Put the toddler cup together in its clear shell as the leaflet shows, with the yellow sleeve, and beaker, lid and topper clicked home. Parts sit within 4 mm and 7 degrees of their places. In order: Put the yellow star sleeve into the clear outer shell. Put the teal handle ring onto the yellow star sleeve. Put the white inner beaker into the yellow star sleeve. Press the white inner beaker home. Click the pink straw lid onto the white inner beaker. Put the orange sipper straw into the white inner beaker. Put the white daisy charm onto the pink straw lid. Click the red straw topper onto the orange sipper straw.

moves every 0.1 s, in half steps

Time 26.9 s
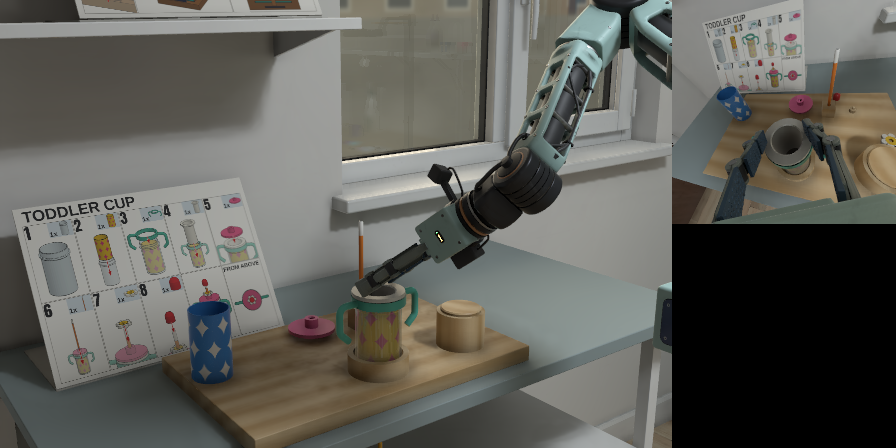C515 R516597532435562544556500583067e606501555

R500472500e518474494
R500478500
hold
hold
hold
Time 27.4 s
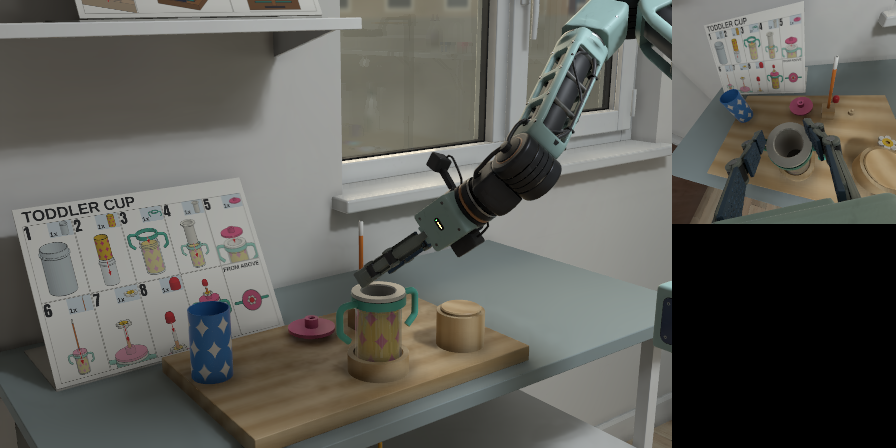C515 R516594532436563544556500583067e608497554

R493488510499498498500
R482480526496496495494
R465504549496494491500e519498505
R449536569493490488491e508524517
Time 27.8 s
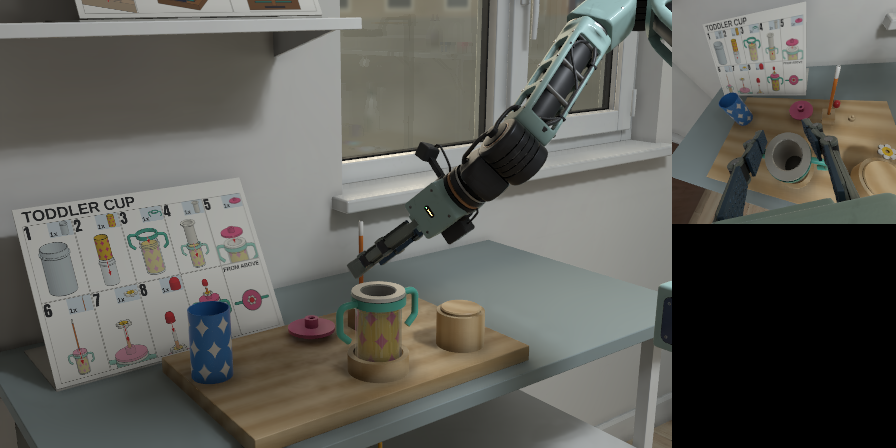C515 R512592538437566541554499584061e612495554

R442552579492488486500e497532520
R445550580493488488492
R444552578493488488500
R445552577493490488500e465530504
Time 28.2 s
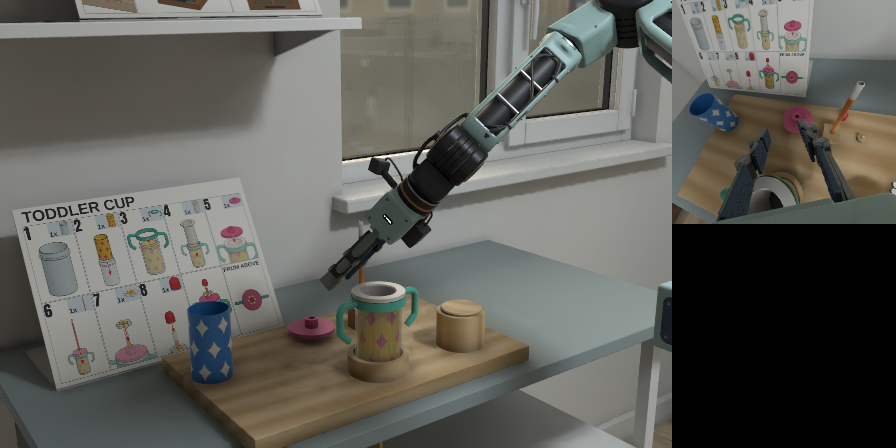C515 R500604555441574532547499588049e609501556

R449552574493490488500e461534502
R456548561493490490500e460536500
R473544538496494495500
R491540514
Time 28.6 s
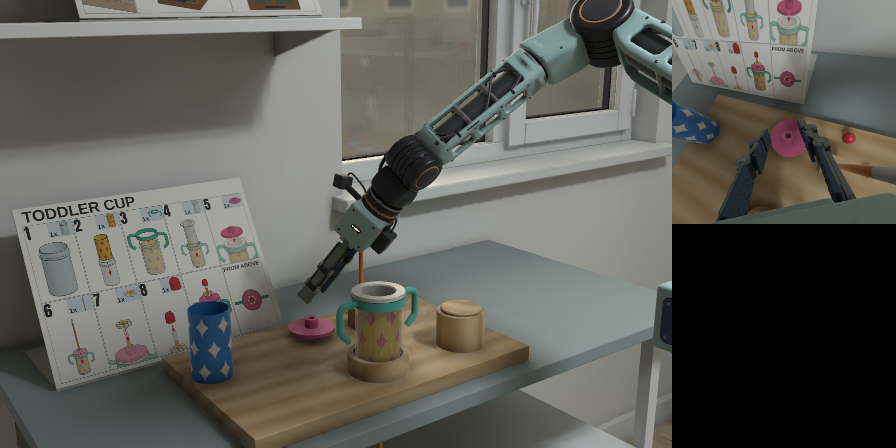C515 R490614568445580524541501591049e601508557

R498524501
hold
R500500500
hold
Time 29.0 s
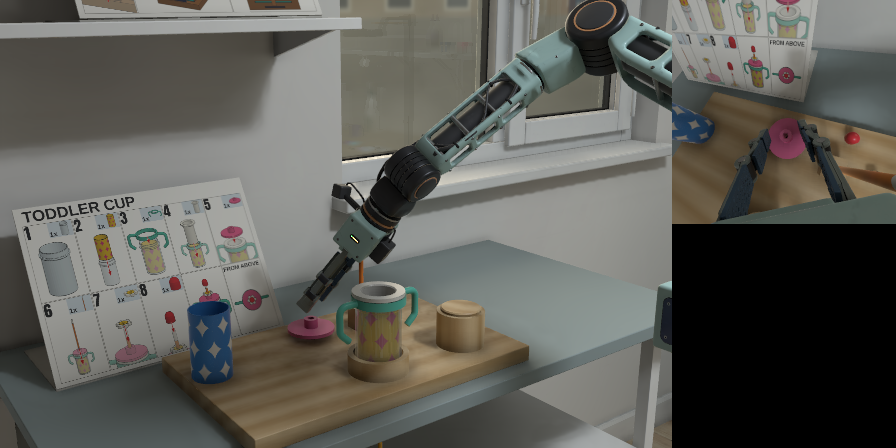C515 R490617568445580525541500591049e600511557

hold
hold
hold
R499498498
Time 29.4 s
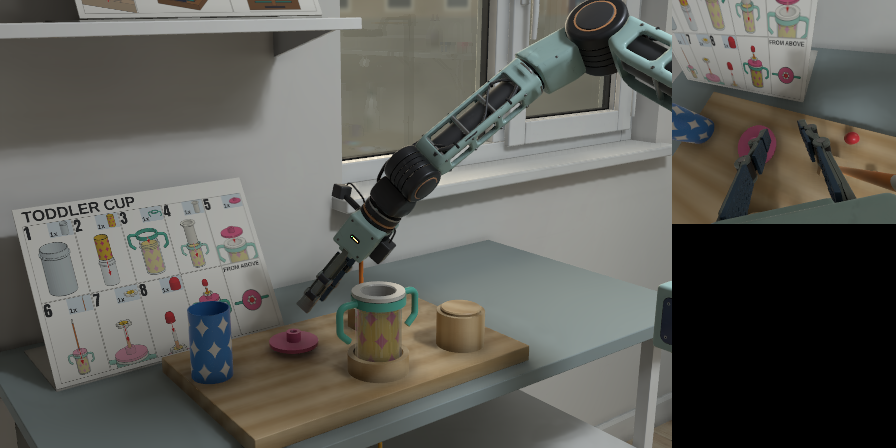C515 R490618568445580525541500591049e600511557

R499482496501496502500
R498468491501490504500
R495476484502480509500
R492492476503472513500
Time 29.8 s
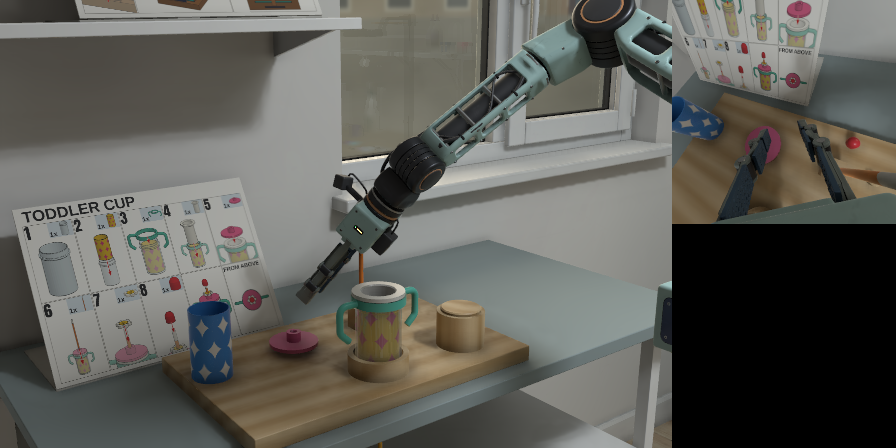C515 R489613566440577521534501594049e603508558

R489500473502468516500
R491502472502466516500
R492502473502466516500
R492504473502468516500
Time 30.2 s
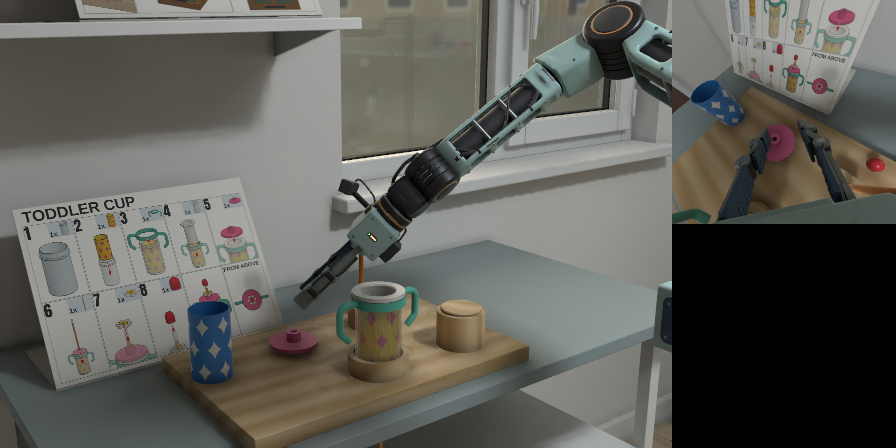C515 R487613560428569506509501600049e609514563

R492506476502472516500
R493512478501474514500
R496522485502482509500
R499530496
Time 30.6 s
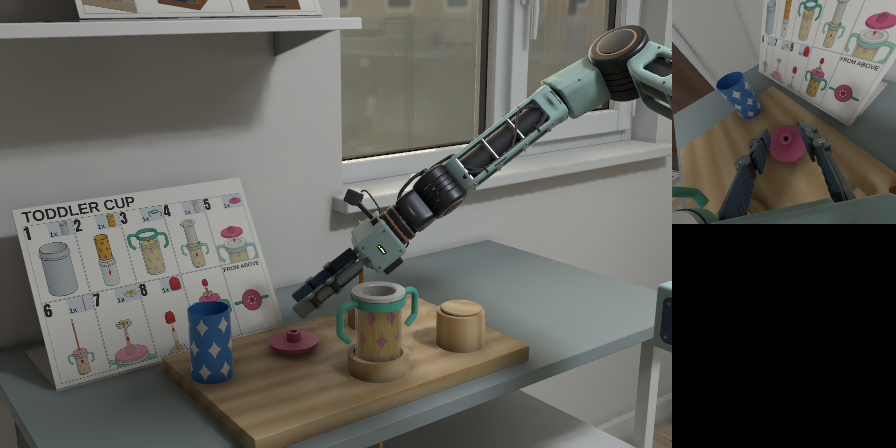C515 R486616556422562493491500600049e613522567

R499520498498498501500
hold
hold
hold
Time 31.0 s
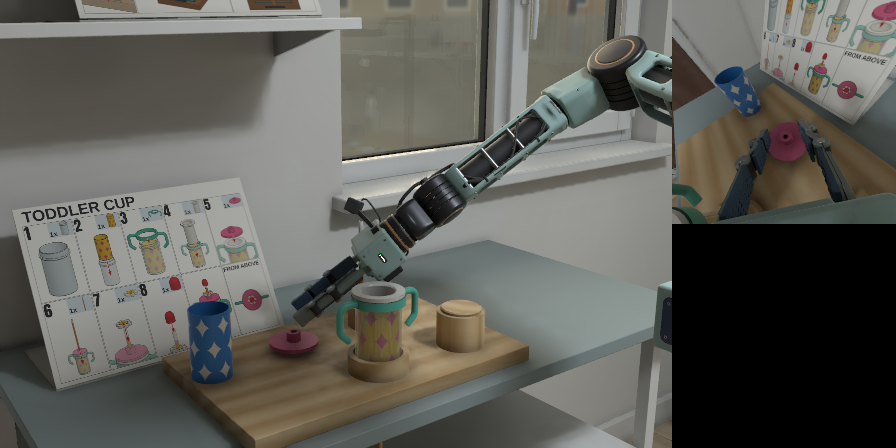C515 R486618556422562492490500599049e613525567

R486520495
R477538493
R481542495
R493532500
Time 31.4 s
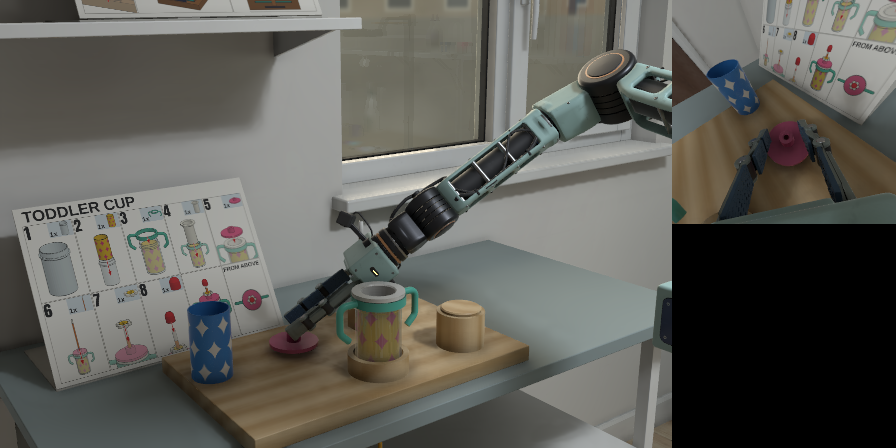C515 R482625555422562491490501599050e610532567

R500518500
R499506498
hold
R500498500500500500465
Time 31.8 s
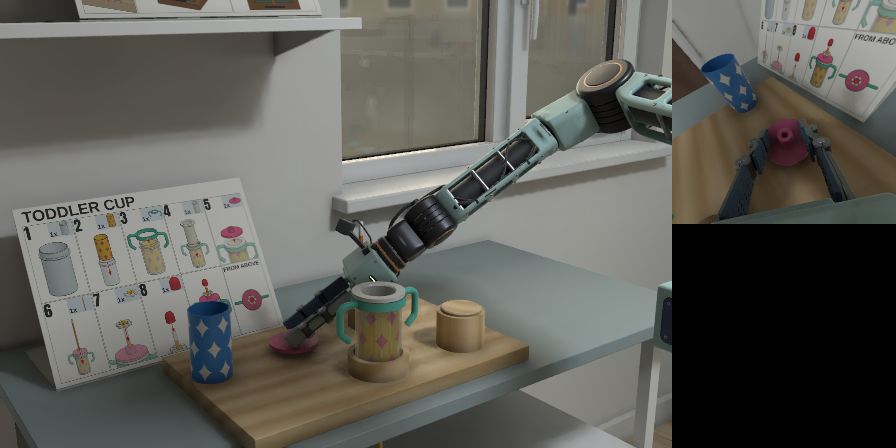C515 R482627554422562492490500599049e609534568

hold
hold
hold
hold
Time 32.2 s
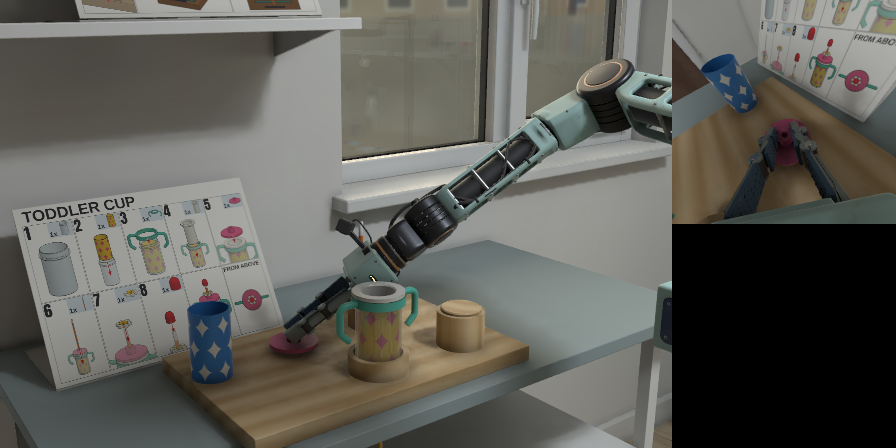C515 R482627555422562492490500599023e610534568

hold
hold
hold
R500474500
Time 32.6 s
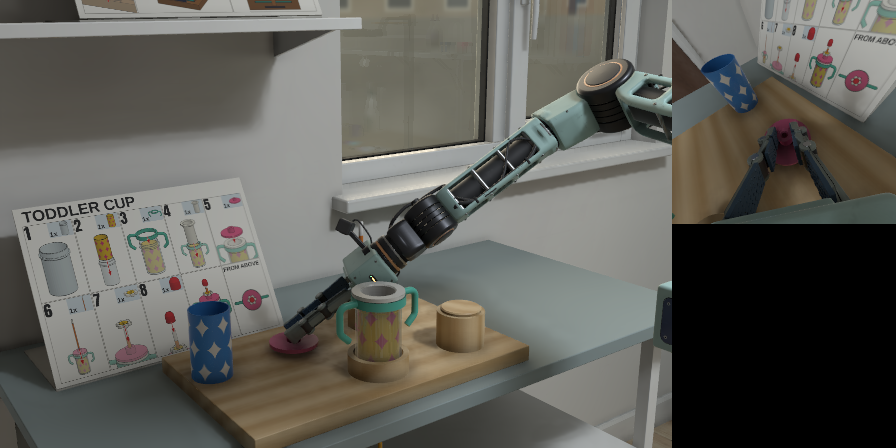C515 R482627555422562492490500599023e610534568

R500444500
R502418499
R500402497
R499394498
